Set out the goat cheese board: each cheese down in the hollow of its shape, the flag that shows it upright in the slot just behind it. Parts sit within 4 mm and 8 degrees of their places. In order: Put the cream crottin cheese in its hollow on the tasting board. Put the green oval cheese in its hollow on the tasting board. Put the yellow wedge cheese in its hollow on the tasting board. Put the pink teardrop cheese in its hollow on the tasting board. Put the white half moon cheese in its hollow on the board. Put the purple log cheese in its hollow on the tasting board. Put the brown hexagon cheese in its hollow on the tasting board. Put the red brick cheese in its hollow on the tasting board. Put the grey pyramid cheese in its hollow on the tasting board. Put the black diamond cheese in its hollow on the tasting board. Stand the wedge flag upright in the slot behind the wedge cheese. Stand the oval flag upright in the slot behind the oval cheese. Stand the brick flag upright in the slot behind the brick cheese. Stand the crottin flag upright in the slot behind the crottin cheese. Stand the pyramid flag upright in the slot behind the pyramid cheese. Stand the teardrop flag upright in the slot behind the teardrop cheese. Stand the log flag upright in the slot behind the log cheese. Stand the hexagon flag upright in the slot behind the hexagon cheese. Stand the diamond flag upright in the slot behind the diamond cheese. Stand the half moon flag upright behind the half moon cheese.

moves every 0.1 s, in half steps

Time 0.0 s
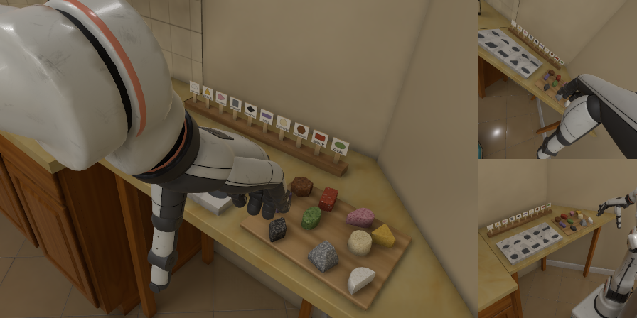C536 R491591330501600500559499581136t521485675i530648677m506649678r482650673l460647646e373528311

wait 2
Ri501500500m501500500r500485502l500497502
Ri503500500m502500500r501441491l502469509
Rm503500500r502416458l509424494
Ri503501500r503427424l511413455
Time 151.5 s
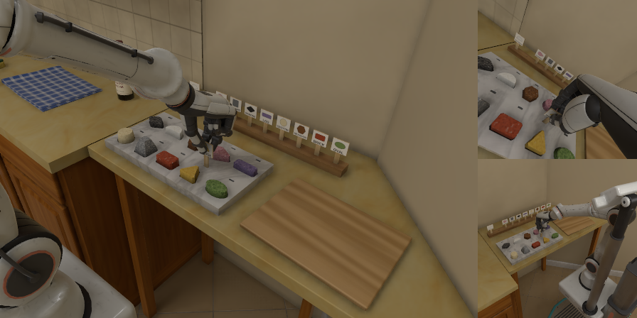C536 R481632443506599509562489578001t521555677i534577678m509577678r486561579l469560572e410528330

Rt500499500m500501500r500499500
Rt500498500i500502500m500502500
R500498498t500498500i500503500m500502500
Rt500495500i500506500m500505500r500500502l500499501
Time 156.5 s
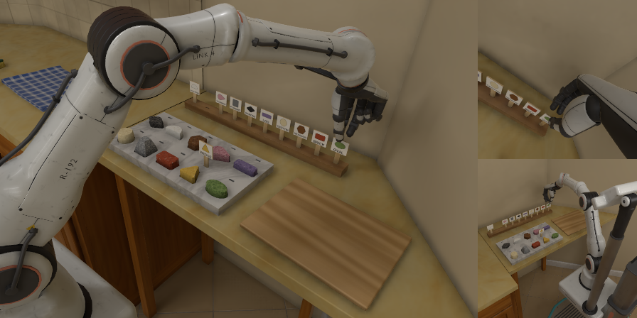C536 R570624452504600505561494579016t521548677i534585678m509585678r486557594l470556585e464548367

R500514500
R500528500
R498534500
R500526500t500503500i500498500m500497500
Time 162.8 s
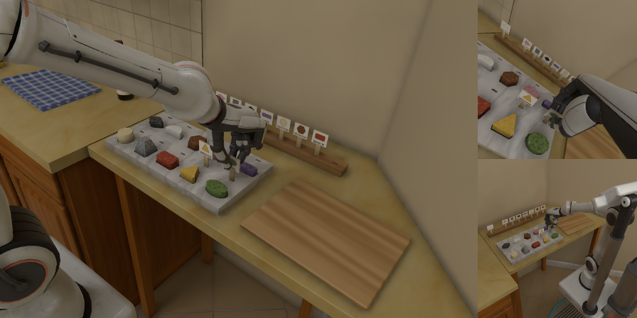C536 R498633429508599509560488579015t521548677i534585678m509584678r486558585l469557577e409528332

Rr500500503l500500504
Rr500500503l500500502
Rr500500503l500500503
Rr500500503
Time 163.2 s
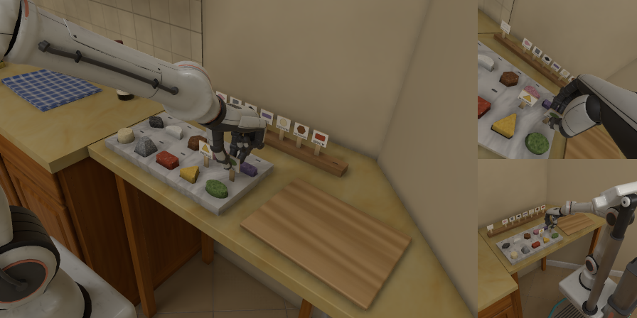C536 R498633429508599509560488579016t521548677i534585678m509585678r486558589l469556582e409528332

Rr500500503
Rr500500503l501500501
hold
Rr500499502
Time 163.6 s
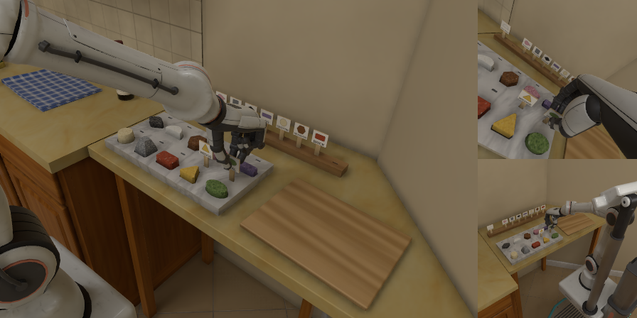C536 R498633429508599509560488579016t521548677i534585678m509585678r486558593l470556584e409528332

hold
hold
hold
hold
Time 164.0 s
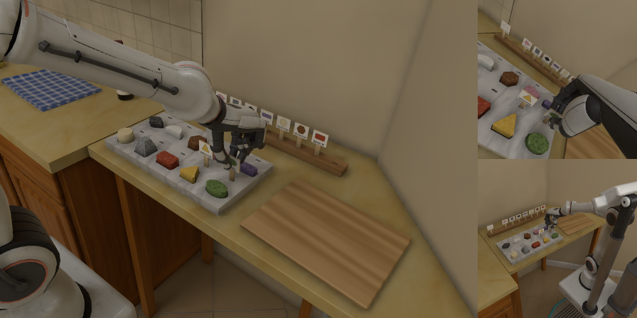C536 R498633429508599509560488579016t521548677i534585678m509585678r486557594l470556584e409528332

R500496500
R500480500
R502458500
R502430500
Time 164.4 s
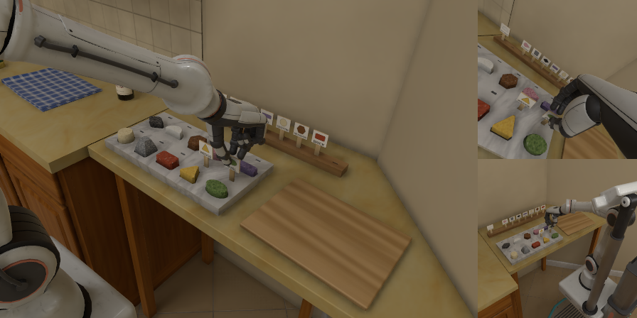C536 R498628429508599509560488579016t521548677i534585678m509585678r486557594l470556584e407529330

R507414502
R538432519498500500500
R572460537497500503500
R589488549
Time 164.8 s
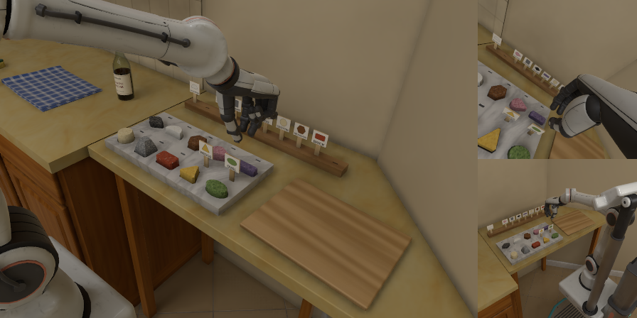C536 R506614433507599508560489579016t521548677i534585678m509585678r486557594l470556584e410528334

R594496550
R594500550500502500500
R594500550500502500500
R593500548500500500500
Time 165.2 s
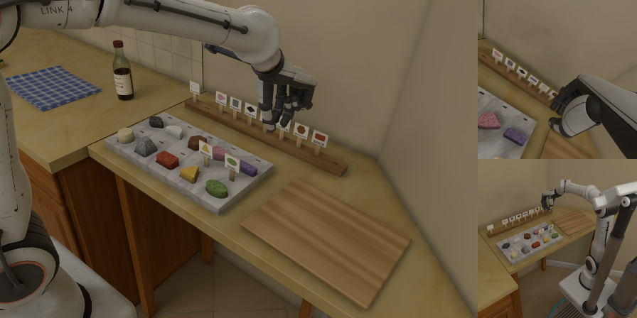C536 R527613445505600506561492579016t521548677i534585678m509585678r486557594l470556584e429530349

R593500548
R593504548502502500500
R591510549500502500500
R584526546
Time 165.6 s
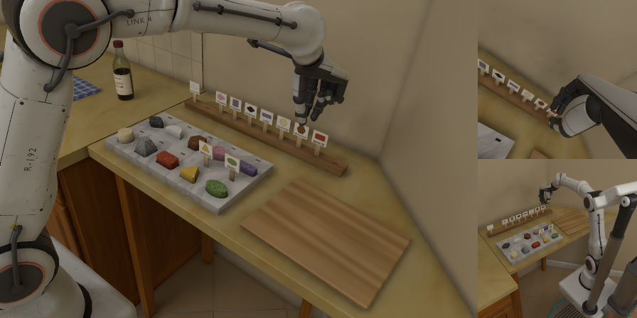C536 R547614455503600505561495579016t521548677i534585678m509585678r486557594l470556584e448537362

R572540539
R545544523501500498500
R521538511
R507522502
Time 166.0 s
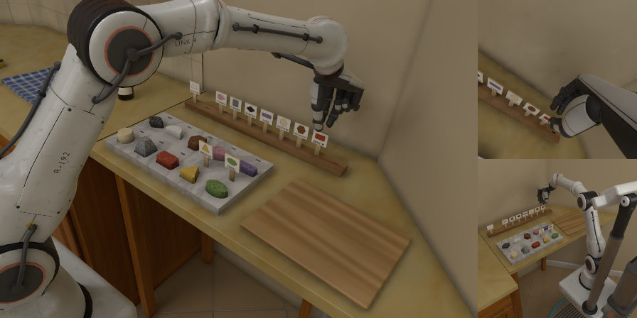C536 R559623461503600504561495579016t521548677i534585678m509585678r486557594l470556584e458545369

hold
hold
hold
hold
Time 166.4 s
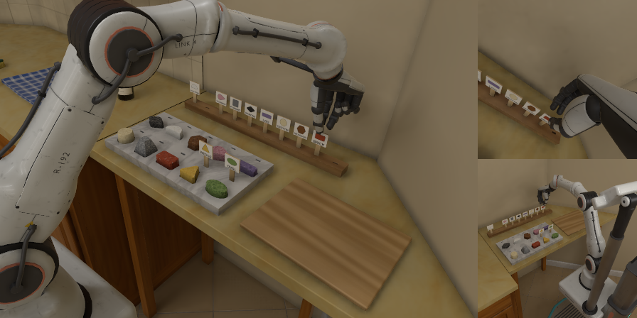C536 R559624461504600505561494579016t521548677i534585678m509585678r486557594l470556584e458545369

R498498500
R498506500
R498522499
R500532498500502500500
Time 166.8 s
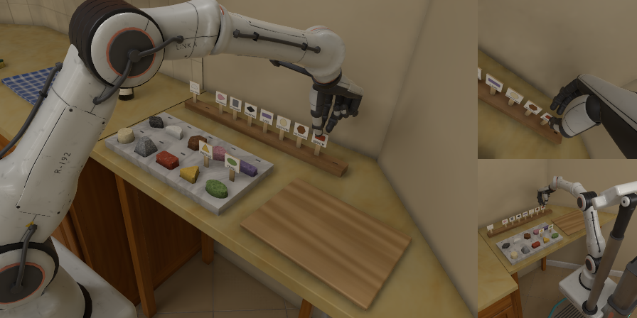C536 R559628462504600504561494579016t521548677i534585678m509585678r486557594l470556584e458545369

R500530498
R500524500t500505500i500496500m500494499
R500516500
R498508499t500505500i500496500
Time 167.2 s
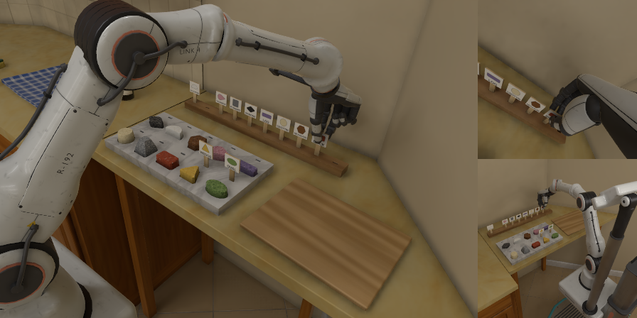C536 R559633462504600505562494578008t521552677i534582678m509580677r486557594l470556584e459547370

R498502499t500504500i500496500m500496500
Rt500504500i500496500m500496500
Rt500504500i500495500m500496500
Rt500499500i500495500m500501500
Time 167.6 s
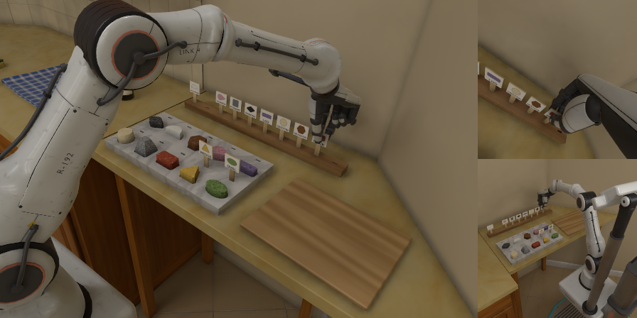C536 R559633462504600505562494578002t521554677i534577678m509577678r486557594l470556584e459546370

Rt500501500i500497500m500499500
Rt501506498i499499499m500498499r500500499
Rt501511497i499499499m500496498r500500496l500500497
Rt501513496i499498498m500495497l501500496
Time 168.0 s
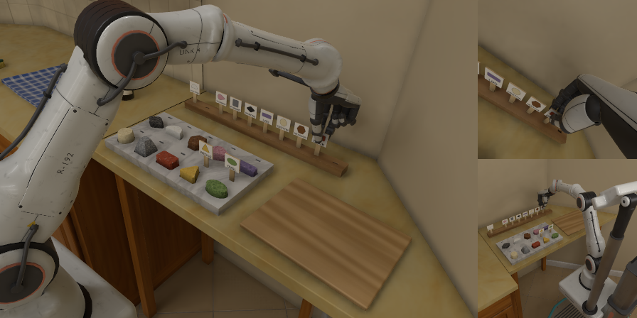C536 R559633462504600505562494578000t521555677i534577678m509577678r486557592l470556583e459547370

R497498497t501511497i499496498m500495498r500500496l501501496
Rt501510497r500500496l501501496
Rr500500496
Rr500501496l501501497
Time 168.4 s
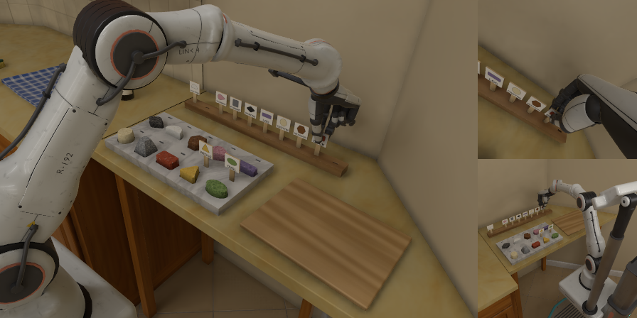C536 R559633462504600505562494578000t521556677i534577678m509577678r486557587l470557578e459546370

Rr500501496l500501497
R498496499
R498486499r499501496l500501497
R500476500
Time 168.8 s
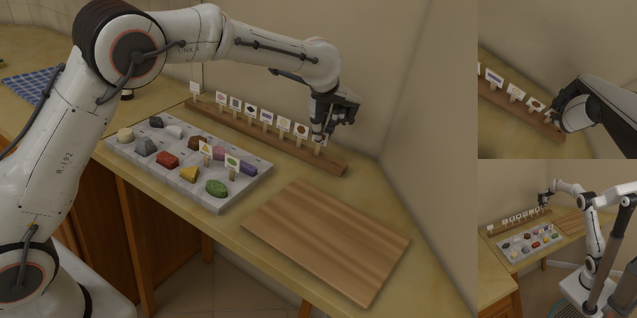C536 R559631462504600505562494578000t521556677i534577678m509577678r486558582l470558575e459546370

R500464500r499501497l500501497
R496452499
R477436498r500502498
R453426495
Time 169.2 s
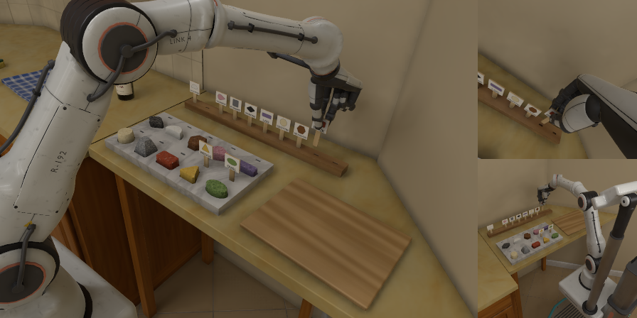C536 R556620462504600505562494578000t521556677i534577678m509577678r486559580l469559573e456544368

R426442494
R407464493500500500500
R397482493
R393490493
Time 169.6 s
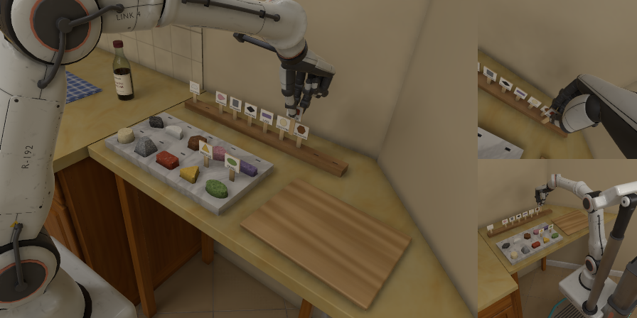C536 R535613460505600506562493578000t521556677i534577678m509577678r486560580l469559572e442535361

R393498493500498502500
R393500493
R393500493
R392500491498500500500
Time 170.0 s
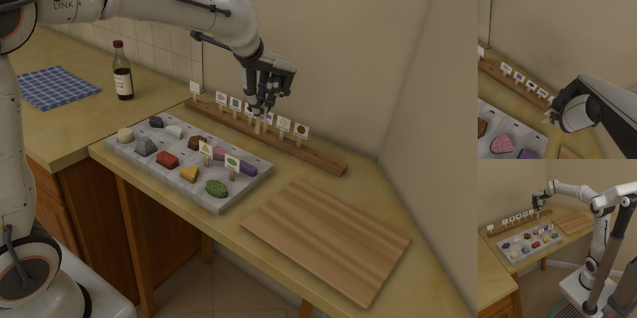C536 R512613459505600506562492578000t521556677i534577678m509577678r486560580l469559572e428530352

R392500491
R393500493500500502500
R395502494
R395506492
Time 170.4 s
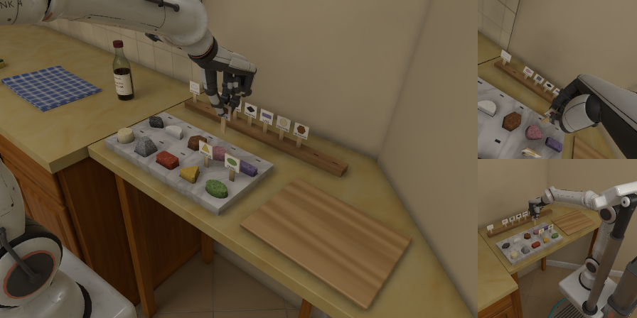C536 R489613458506600507562491578000t521556677i534577678m509577678r486560580l469559572e417528340

R395512492
R397522493
R410540494
R424556495500498500500
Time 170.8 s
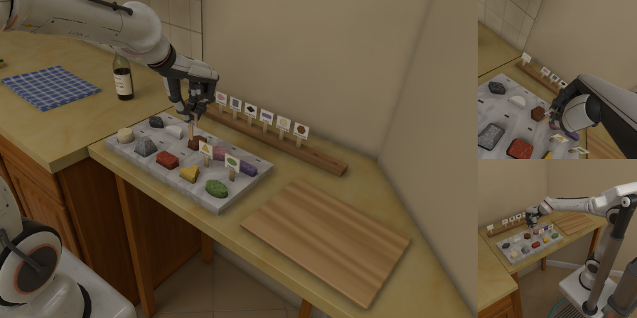C536 R468620457506600507562491578000t521556677i534577678m509577678r486560580l469559572e413528332

R453556495
R481542497
R496524499
hold
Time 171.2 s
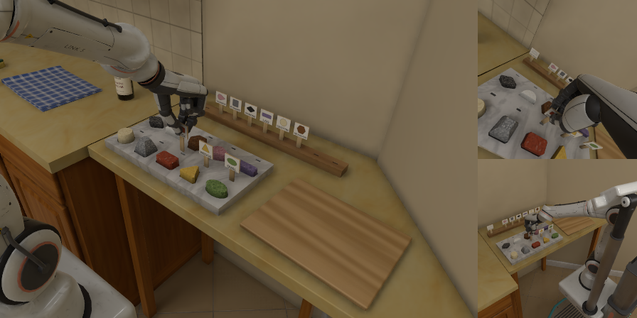C536 R464628456506600507562491578000t521556677i534577678m509577678r486560580l469559572e413528332

R500500498i499496499m499494497r499502499
hold
hold
R500502498500498498500
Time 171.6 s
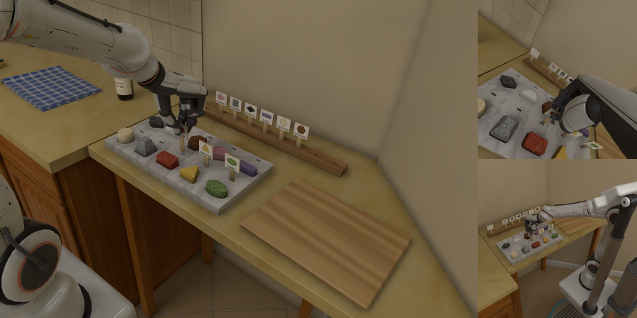C536 R464628456506600507561491578000t521556677i534578678m509576678r485561579l469559572e413528332

R500504498499494494500
R500508498
R500510498
R500510498
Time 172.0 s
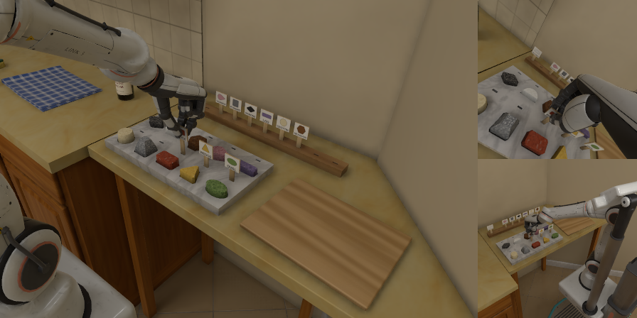C536 R463630456508599506559490580000t521556677i534578678m509576678r485561579l469559572e414528333

R500510500
R502510500
R501510498
R501508498t500505498i500497499m500497499
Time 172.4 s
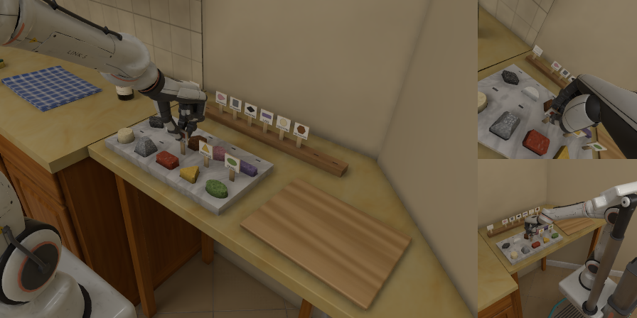C536 R464632456508599506559490580000t521556677i534578678m509576678r485561579l469559572e414528334

R500506498t500501500i500499500m500499500
Rt500499500i500501500m500501500l500500501
Rt500499500i500502500m500502500l500500501
Rt500498500i500503500m500503500l501500500
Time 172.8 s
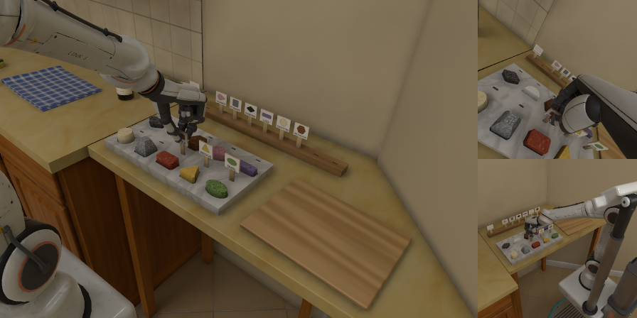C536 R463633456508599506559490580003t521554677i534579678m509578678r485561579l468559573e414528334

Rt500498500i500503500m500503500l501500500
Rt500494500i500506500m500506500r500499502l500499502
Rr500497508l501496505
Rm500504500r500498505l501499506
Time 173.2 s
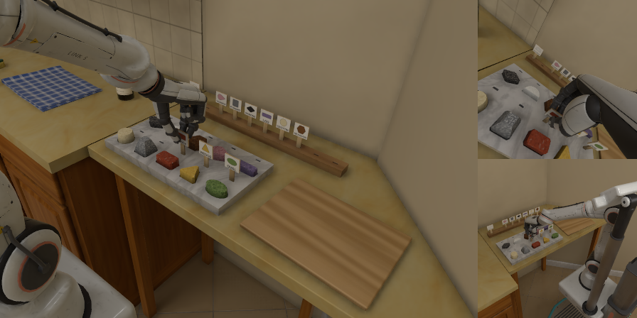C536 R463633456508599507559490580015t521549677i534585678m509584678r485559584l469556576e414528334

R504500499r500498509l501499504
Rr500499507l502498504
Rl501498504
R500498498r500500503l501498504
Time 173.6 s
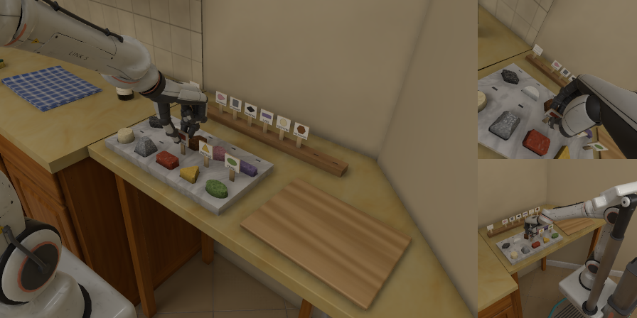C536 R464633456508599507559490580016t521548677i534585678m509585678r486558592l470555582e414528334

Rr500500502
R500496498l501500502
R501484498l501501502
R502464500
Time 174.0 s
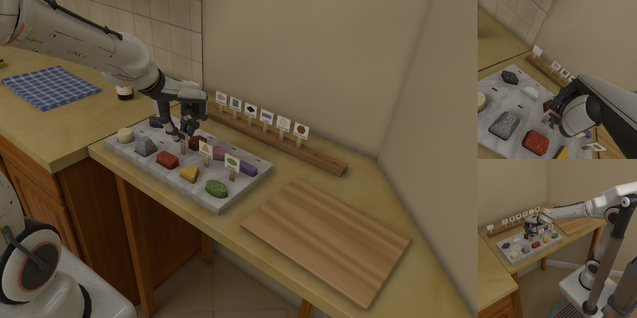C536 R464631456508599507559490580016t521548677i534585678m509585678r486558593l470555584e414528334

R504438499l500501501
R509420502
R536428511
R568448522499500502500
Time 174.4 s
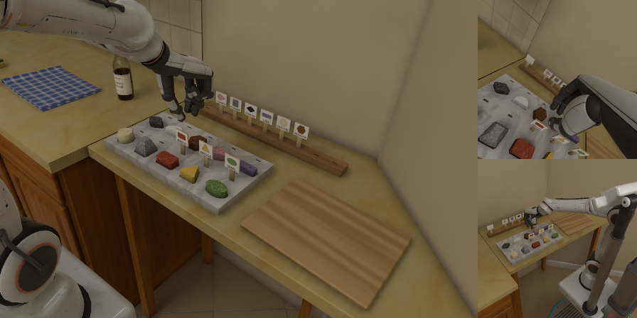C536 R469616458508599507559490580016t521548677i534585678m509585678r486558593l469555585e413528331

R588472529
R597486531499502502500
R596496529
R596498529
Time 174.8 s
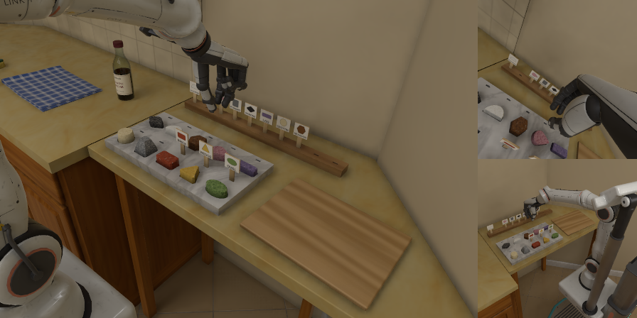C536 R490613465505600505560493580016t521548677i534585678m509585678r486558593l469555585e419528344

R599500530502502500500
R596500529
R596500529502502500500
R596502529
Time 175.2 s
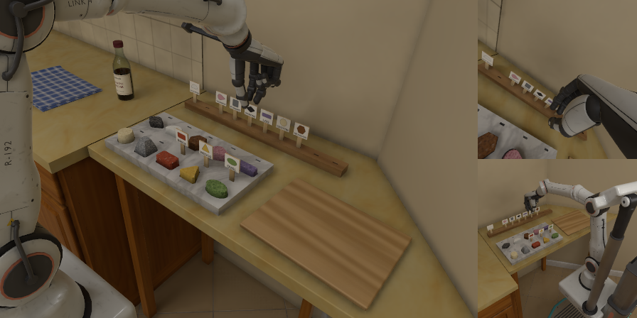C536 R511613472504600505561494579016t521548677i534585678m509585678r486558593l469555585e430531357

R594508529
R594512527502502500500
R585526526
R574542522502502500500
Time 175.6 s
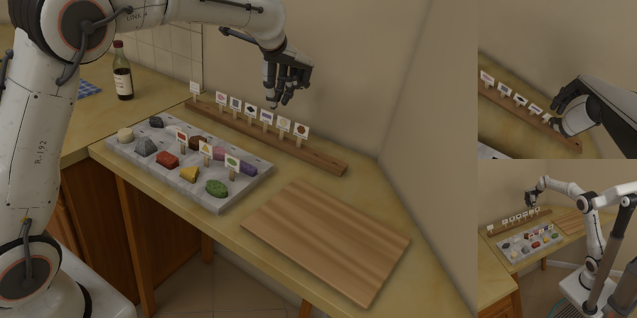C536 R530617478503600505561495579016t521548677i534585678m509585678r486558593l469555585e443538369

R547546513
R520538505501502498500
R504522499
R500508498
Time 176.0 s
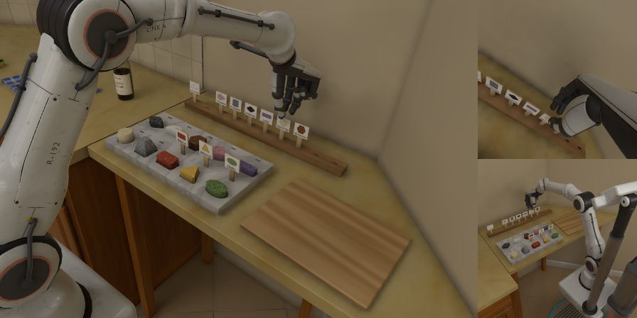C536 R535624480503600505562494579016t521548677i534585678m509585678r486558593l469555585e448542373

hold
hold
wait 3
R498498499
hold
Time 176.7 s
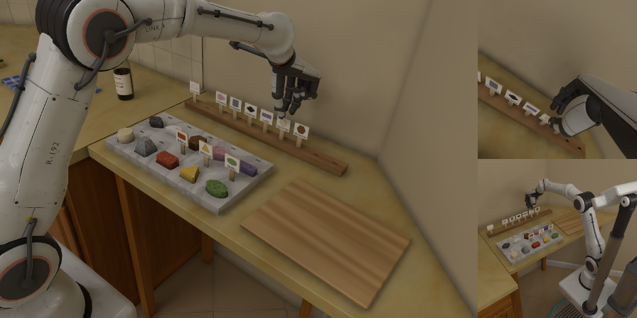C536 R535624480504600505562494578016t521548677i534585678m509585678r486558593l469555585e448542373

hold
hold
R500514498
R500530498
R500536498
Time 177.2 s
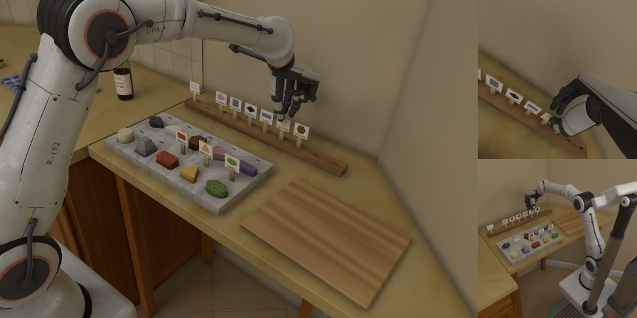C536 R535628480503600505562494579016t521548677i534585678m509585678r486558593l469555585e449542374

R500528500t500503500i500497500m500497500
R500518498t500506500i500495500m500495500
R500512498i500495500m500495500
Rt500505500i500495500m500495500
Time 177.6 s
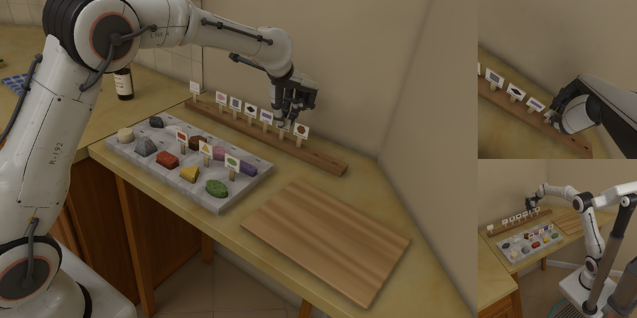C536 R535632480504600505562494579007t521553677i534581678m509581678r486558593l469555585e449543375

Rt500505500i500495500m500495500
R500498498t500505500i500494500m500495500
Rt500501500i499496500m500499500
Rt500505498i499498499m500498499l501500499
